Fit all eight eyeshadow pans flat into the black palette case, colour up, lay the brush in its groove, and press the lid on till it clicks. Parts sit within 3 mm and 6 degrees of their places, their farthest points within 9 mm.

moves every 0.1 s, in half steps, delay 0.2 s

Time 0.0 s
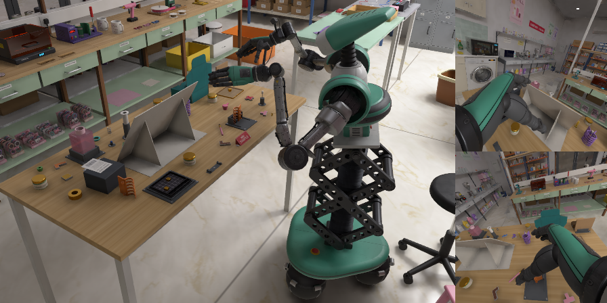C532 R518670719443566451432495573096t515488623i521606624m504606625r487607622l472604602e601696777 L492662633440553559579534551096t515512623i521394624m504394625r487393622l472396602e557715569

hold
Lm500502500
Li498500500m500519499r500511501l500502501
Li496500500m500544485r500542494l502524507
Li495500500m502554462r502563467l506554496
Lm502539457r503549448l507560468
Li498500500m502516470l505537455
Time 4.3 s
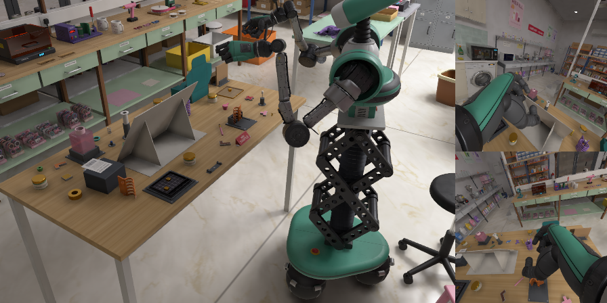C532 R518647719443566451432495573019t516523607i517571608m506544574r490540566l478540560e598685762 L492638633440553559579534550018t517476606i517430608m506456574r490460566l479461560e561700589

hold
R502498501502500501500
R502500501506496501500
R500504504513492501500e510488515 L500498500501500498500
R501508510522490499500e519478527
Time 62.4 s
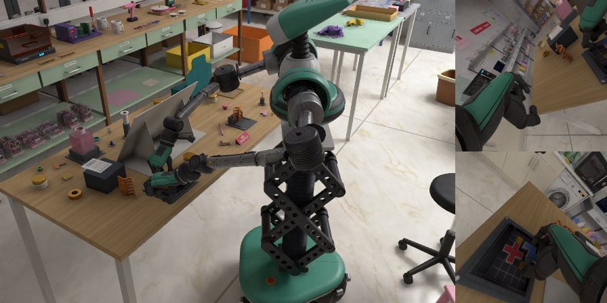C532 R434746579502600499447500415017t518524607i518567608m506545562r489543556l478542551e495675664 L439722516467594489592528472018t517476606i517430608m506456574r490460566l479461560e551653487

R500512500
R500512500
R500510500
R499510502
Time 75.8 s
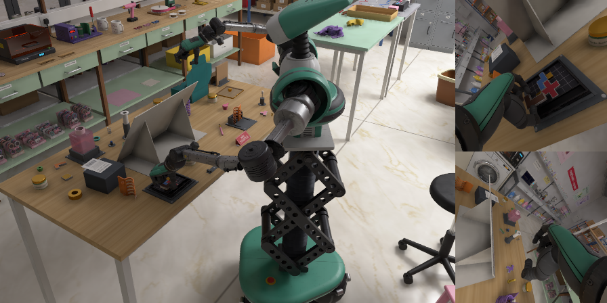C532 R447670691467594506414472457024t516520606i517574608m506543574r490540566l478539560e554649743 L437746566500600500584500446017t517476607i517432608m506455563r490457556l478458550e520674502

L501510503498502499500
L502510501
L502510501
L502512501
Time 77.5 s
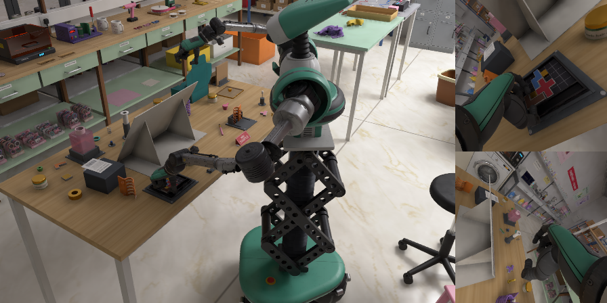C532 R447670691467594506414472457024t516520606i517574608m506543574r490540566l478539560e554649743 L437751567502600498583497444017t517476607i517432608m506455563r490457556l478458550e518676504

Lt500502500
Lt500503500i499498500
Lt499503500i499497500
Lt499504500i499495500
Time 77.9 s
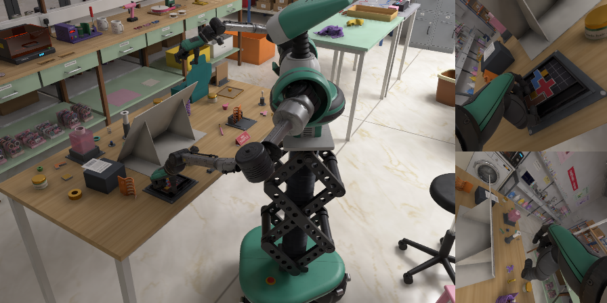C532 R447670691467594506414472457024t516520606i517574608m506543574r490540566l478539560e554649743 L437751567502600498583497444019t517477607i517431608m506455563r490457556l478458550e518676504

hold
Lt500501500m500501504r500501502l500501501
Lm500500506r500500504l501502505
Lm500500506r500501504l500502504
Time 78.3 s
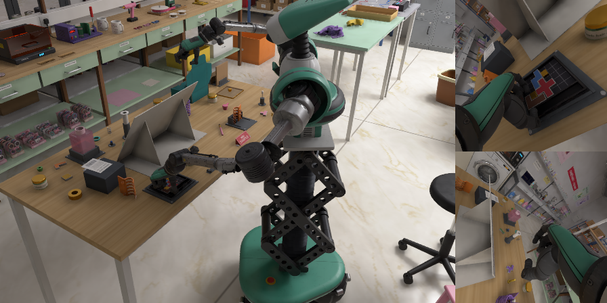C532 R447670691467594506414472457024t516520606i517574608m506543574r490540566l478539560e554649743 L437751567502600498583497444025t516481607i516426608m506455563r490457556l478458551e518676504

L500498500t500499500m500500506r500503505l501502506
L500496500m500501505r500503504
L500488500i500500499r500502503l501501504
L500476500r500500502
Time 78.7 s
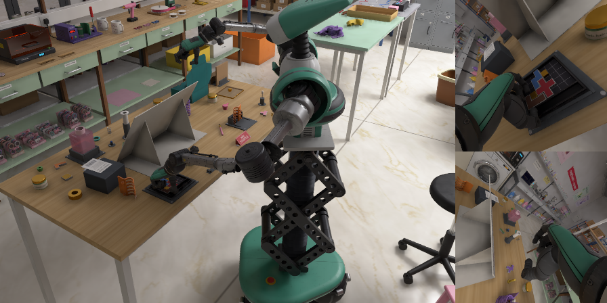C532 R447670691467594506414472457024t516520606i517574608m506543574r490540566l478539560e554649743 L437751567502600498583497444025t516481607i516426608m506456572r490460562l479461557e518676504

L498452499m500500501r500500502l500500501
L499432497
L501422498r500499501
L502418492
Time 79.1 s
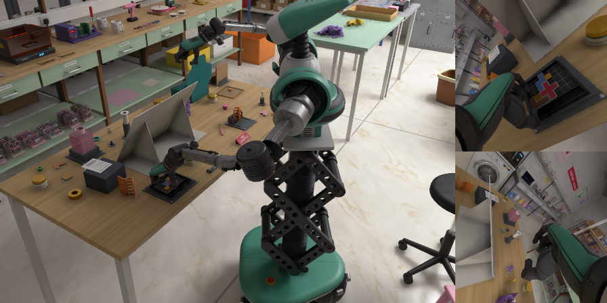C532 R447670691467594506414472457024t516520606i517574608m506543574r490540566l478539560e554649743 L437744567502600498583498444024t516480607i516426607m506457574r490460565l479461559e519674503

L506416478501496503500
L512416456500490507500
L519416428499486513500
L525418406500482516500
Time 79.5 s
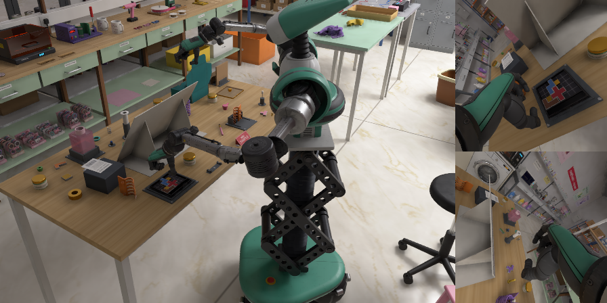C532 R447670692467594505414472457024t516520606i517574608m506543574r490540566l478539560e554649743 L438727564500600498584499446024t516480607i516426607m506457574r490460566l479461559e522668499

L528418393499478518500
L528418389498478520500
L529418387497478521500
L528418389497478521500
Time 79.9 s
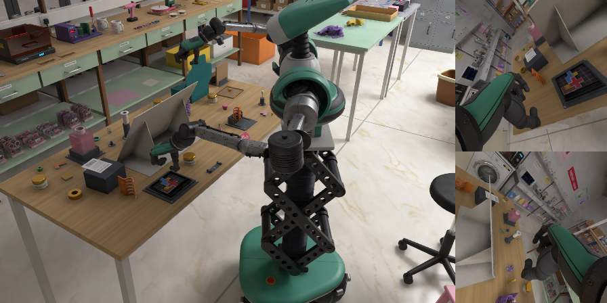C532 R447670691467594505414472457024t516520606i517574608m506543574r490540566l478539560e554649743 L443709543487599496590510459024t516480607i516426607m506457574r490460566l479461559e539658490

L527418395496478519500e592458498
L525418406495480516500e577474504
L519418428496486511500e557482506
L512416449496490507500e535486504
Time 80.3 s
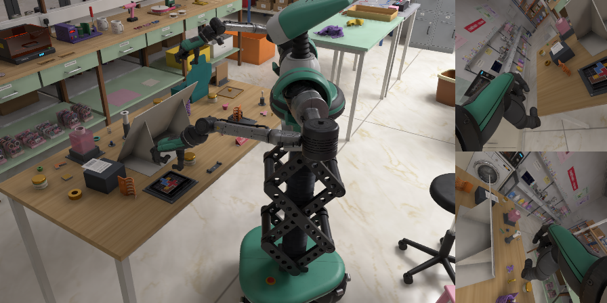C532 R447670691467594505414472457024t516520606i517574608m506543574r490540566l478539560e554649743 L449691520473596490593523473024t516480607i516426607m506457574r490460566l479461559e560646487

L506426474498494503500e512498503
L501428491
L498454499
L497476501
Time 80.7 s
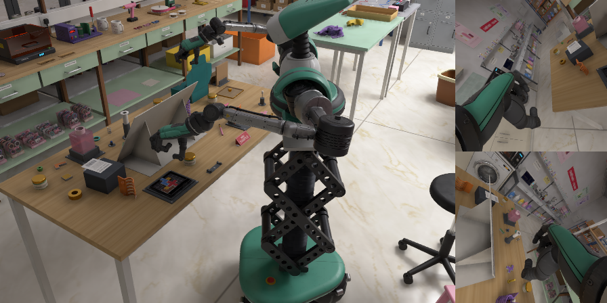C532 R447670691467594506414472457024t516520606i517574608m506543574r490540566l478539560e554649743 L451674511469594487594528479024t516480607i516426607m506457574r490460566l479461559e569644488

L500492500
hold
L500500500
hold
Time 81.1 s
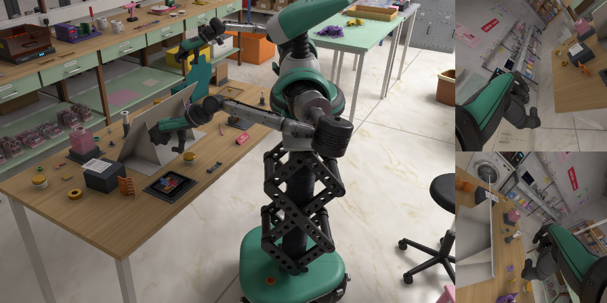C532 R447670691467594506414472457024t516520606i517574608m506543574r490540566l478539560e554649743 L451669511469594487594528479024t516480607i516426607m506457574r490460566l479461559e568644488

hold
B500501495
B499503487
B498505478
B497507469
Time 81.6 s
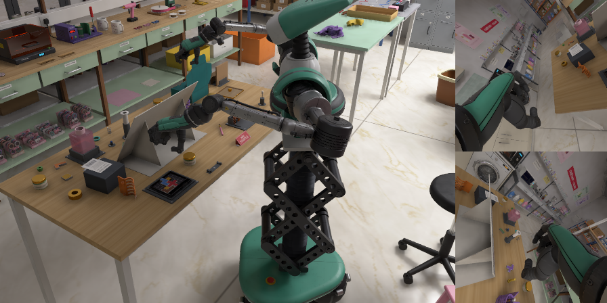C532 R448670692467594506414472458024t516520606i517574608m506543574r490540566l478539560e554649743 L450669512469594487593528478024t516480607i516426607m506457574r490460566l479461559e568644488

B496510460
B495512451
B495513444
B494515438
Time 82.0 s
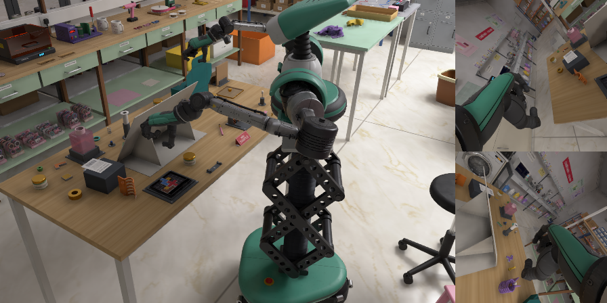C532 R457670701468594509410472467024t516520606i517574608m506543574r490540566l478539560e567649741 L441669521468594490591528468024t516480607i516426607m506457574r490460566l479461559e557644485

B494516432
B494517426
B494518422
B493520420
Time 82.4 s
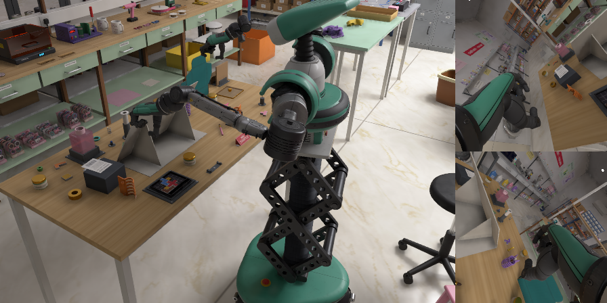C532 R478670713470594515405472484024t516520606i517574608m506543574r490540566l478539560e591649733 L428669540467594496583528452024t516480607i516426607m506457574r490460566l479461559e536644483

B493520418
B493520417
B493519417
B493519418
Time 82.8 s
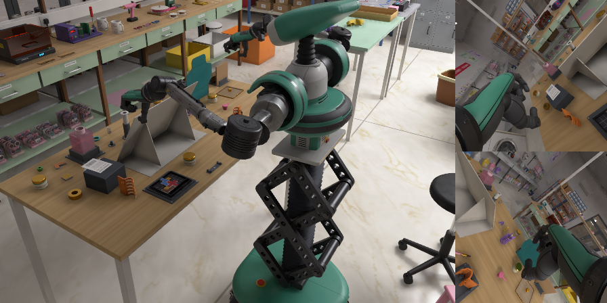C532 R506670723474594522404472507024t516520606i517574608m506543574r490540566l478539560e620649716 L416669567467594504569528433024t516480607i516426607m506457574r490460566l479461559e508644486

B493519420
B494518424
B494517429
B494516434
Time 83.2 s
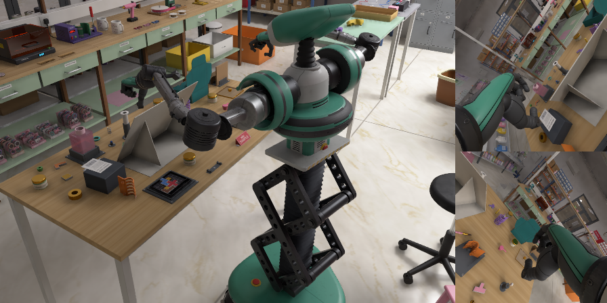C532 R536670727480594527409472530024t516520606i517574608m506543574r490540566l478539560e645649691 L411669596469594512551528419024t516480607i516426607m506457574r490460566l479461559e481644496

B494514440
B495512448
B496510456
B497509464
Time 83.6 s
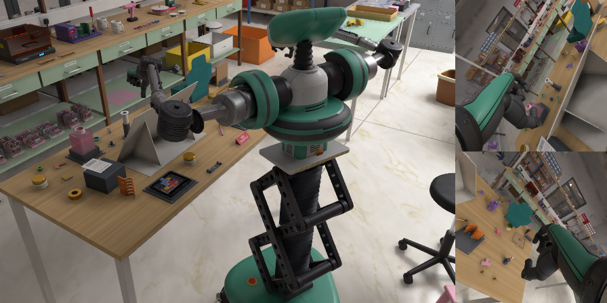C532 R559670724486594530416472547024t516520606i517574608m506543574r490540566l478539560e661649668 L412669620472594518535528411024t516480607i516426607m506457574r490460566l479461559e461644508

B498507472
B498504481
B499502491
B499502495
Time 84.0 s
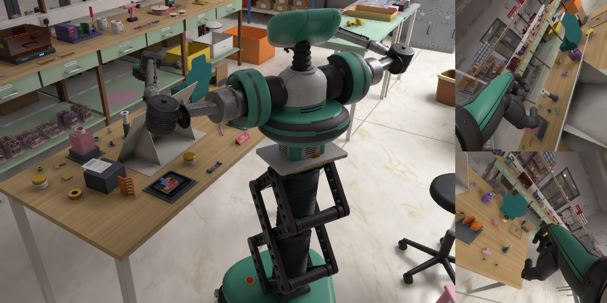C532 R571670721489594532421472555024t516520606i517574608m506543574r490540566l478539560e667649653 L414669632474594521526528407024t516480607i516426607m506457574r490460566l479461559e451644517

B498503490
B496506479
B495510469
B494514459
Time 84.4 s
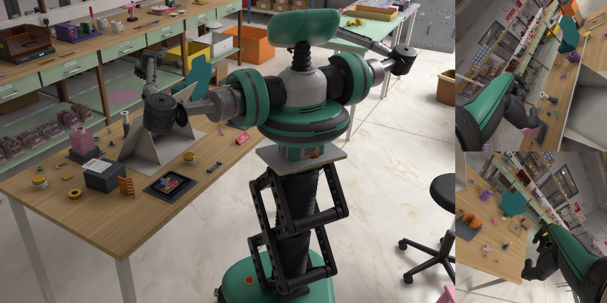C532 R575670720490594532423472557024t516520606i517574608m506543574r490540566l478539560e669649649 L415669635474594521523528407024t516480607i516426607m506457574r490460566l479461559e448644519

B492516451
B490518443
B490520436
B489523429
